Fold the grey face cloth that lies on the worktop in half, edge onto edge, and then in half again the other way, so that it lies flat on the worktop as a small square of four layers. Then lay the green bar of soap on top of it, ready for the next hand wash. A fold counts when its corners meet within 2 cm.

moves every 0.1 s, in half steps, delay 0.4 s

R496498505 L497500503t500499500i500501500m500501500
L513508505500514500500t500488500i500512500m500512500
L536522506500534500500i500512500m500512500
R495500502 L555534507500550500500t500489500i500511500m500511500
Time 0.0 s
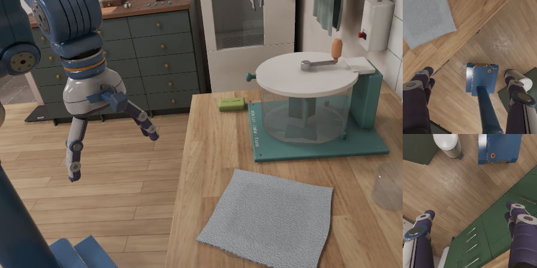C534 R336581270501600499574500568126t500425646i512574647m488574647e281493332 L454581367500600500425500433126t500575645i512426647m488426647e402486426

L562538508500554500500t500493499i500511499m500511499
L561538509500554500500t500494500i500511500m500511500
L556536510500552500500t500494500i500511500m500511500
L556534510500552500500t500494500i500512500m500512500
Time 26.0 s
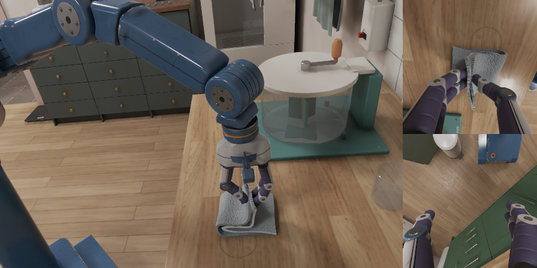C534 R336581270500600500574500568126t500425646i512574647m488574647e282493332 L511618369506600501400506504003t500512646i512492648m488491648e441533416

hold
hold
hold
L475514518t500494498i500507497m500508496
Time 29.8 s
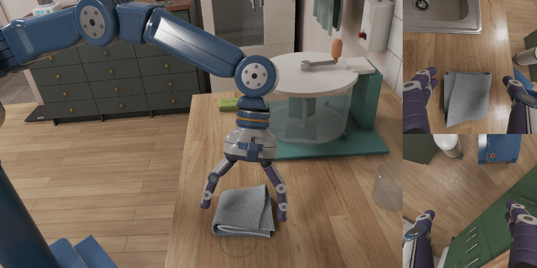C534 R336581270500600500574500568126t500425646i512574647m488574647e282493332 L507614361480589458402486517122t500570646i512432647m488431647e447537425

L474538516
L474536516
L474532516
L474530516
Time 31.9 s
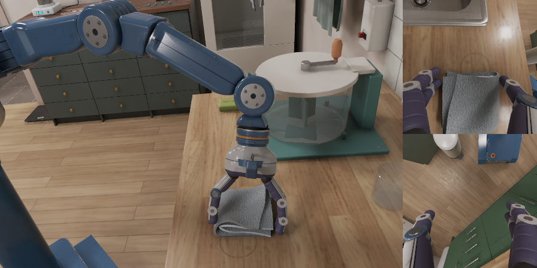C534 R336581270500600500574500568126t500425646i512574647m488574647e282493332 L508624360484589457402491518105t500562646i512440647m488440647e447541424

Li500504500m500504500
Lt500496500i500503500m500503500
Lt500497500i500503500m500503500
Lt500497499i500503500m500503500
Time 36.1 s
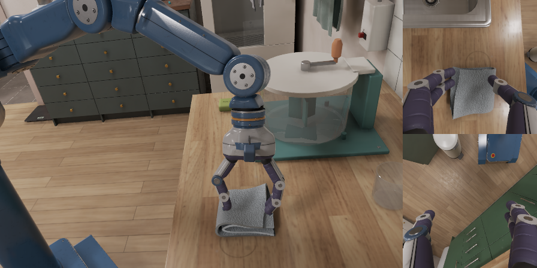C534 R336581270500600500574500568126t500425646i512574647m488574647e282493332 L510615362493592463401498513059t500541646i512465647m488465647e445531426

Lt500496500i500498500m500499500
L482510512i500501500m500501500
L480516511i500498500m500498500
L480526513
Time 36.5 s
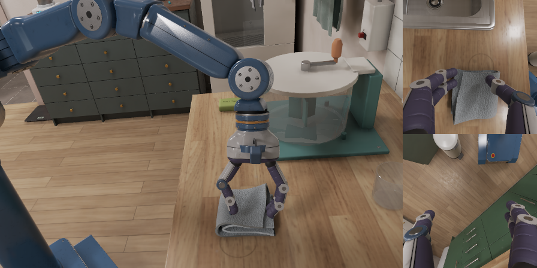C534 R336581270500600500574500568126t500425646i512574647m488574647e282493332 L512617361493591459401496510051t500537646i512469647m488469646e446534425

L479530515
L477532514
L477528514
L477524514
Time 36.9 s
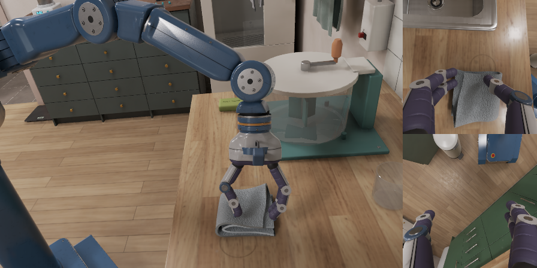C534 R336581270500600500574500568126t500425646i512574647m488574647e282493332 L512618361493591458401496510048t500534645i512469646m488469646e447536425

L479518515t500496500i500502500m500502500
L481512514500498504500t500494499i500504500m500504500
L481510514
L480512513t500495499i500505500m500504500
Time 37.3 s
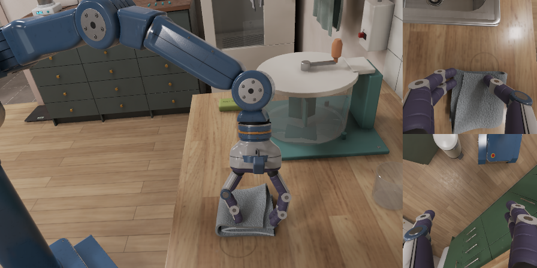C534 R336581270500600500574500568126t500425646i512574647m488574647e282493332 L512622361493591458401496510049t500533645i512468646m488468646e447538424

L479512515502498505500t500496500i500504500m500504500
L479512515502496505500t500496500i500504500m500504500
L479512515500496504500t500496500i500504500m500504500
L479512515t500496499i500504499m500504499
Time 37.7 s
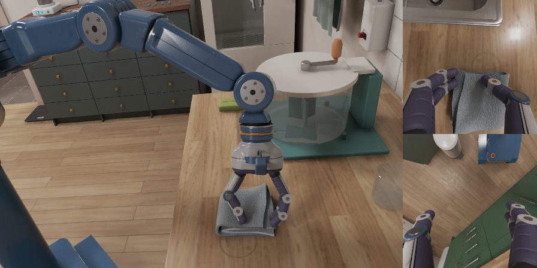C534 R336581270500600500574500568126t500425646i512574647m488574647e282493332 L513622361493590458400496509040t500528645i512471646m488471646e447540424

L478510517500498504500t500496499i500504499
L474512516m500503500
Li500502500
Lt500498500i500502500m500503500
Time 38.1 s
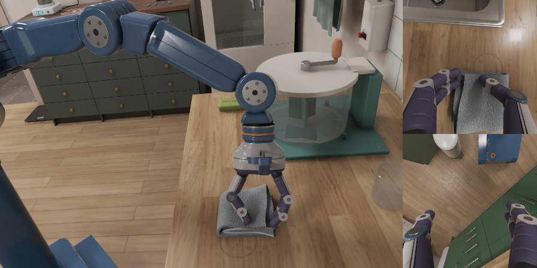C534 R336581270500600500574500568126t500425646i512574647m488574647e282493332 L514623360493590457400496508031t500524645i512476646m488475646e447541424

L474510516503498503500
L480508513506498491500t500500501i500500501m500501500
L487502512508500475500t500504501i500497501m500497501
L490492509508500469500t500507501i500494501m500494501
L493488508508498471500t500507501
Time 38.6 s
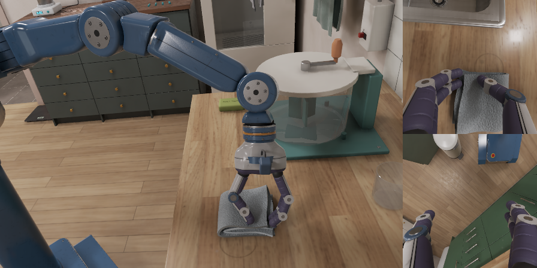C534 R336581270500600500574500568126t500425646i512574647m488574647e282493332 L515623360493590456400496507025t500521644i512479645m488478646e448542424

L493484506506498481500
L497476507504500491500t500504501i500496500m500496500
L491458516511506500500t500505500i500495500m500495500
L481442527519512506500t500504500
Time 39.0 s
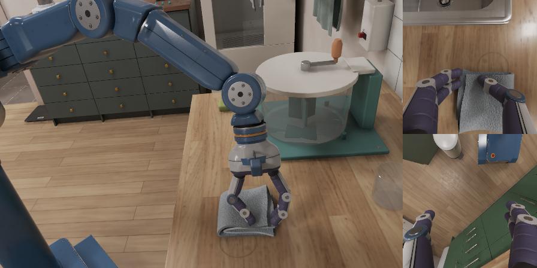C534 R336581270500600500574500567126t500425646i512574647m488574647e282493332 L515622360507591460401511507029t500523645i512477646m488477646e445531425

L481450525517508505500
L487476516507502503500
hold
hold
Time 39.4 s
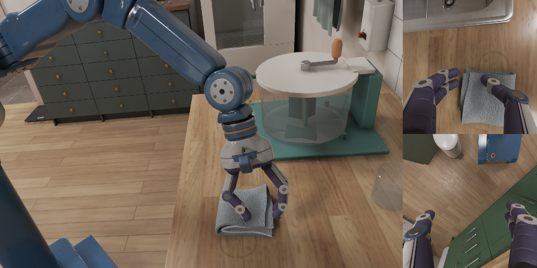C534 R336581270500600500574500568126t500425646i512574647m488574647e282493332 L514617361514592464402519509040t500529646i512472647m488472647e443525426

hold
hold
hold
L495498507
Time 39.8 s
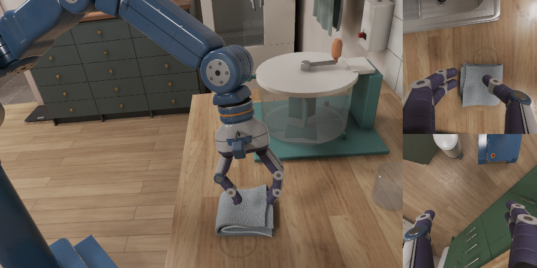C534 R336581270500600500574500568126t500425646i512574647m488574647e282493332 L512611363510595470402515515045t500532645i512470647m488469647e442522427

hold
hold
hold
hold
